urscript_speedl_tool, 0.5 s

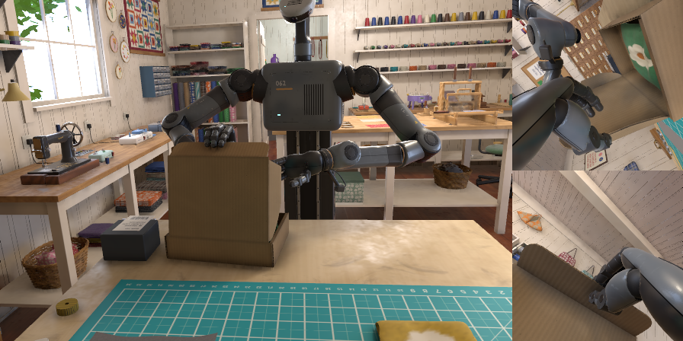R -102 181 995, -19 12 -97, -4 -99 -12, 0, tips 17 39 123, 24 53 125, 6 54 125, -13 54 122. L 58 283 990, -49 13 -86, 87 0 -50, 40, tips 17 -19 124, 26 -75 125, 6 -75 124, -15 -76 121. Base. Camera 470, -1 24 97, 100 4 0

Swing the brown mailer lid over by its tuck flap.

speedl(in_tool([-0.003, -0.016, 0.035, -0.09, 0.01, 0.00]), a=5) # right
rq_move(255) # right
set_thumb([0.000, 0.000, 0.000]) # right
set_index([0.000, 0.000, 0.000]) # right
set_middle([0.000, 0.000, 0.000]) # right
set_ring([0.000, -0.002, -0.001]) # right
speedl(in_tool([0.000, 0.000, 0.000, 0.00, 0.00, 0.00]), a=5) # left
rq_move(149) # left
set_thumb([0.000, 0.000, 0.000]) # left
set_index([0.000, 0.000, 0.000]) # left
set_middle([0.000, 0.000, 0.000]) # left
set_ring([0.000, 0.000, 0.000]) # left
set_base([0.000, 0.000, 0.000])
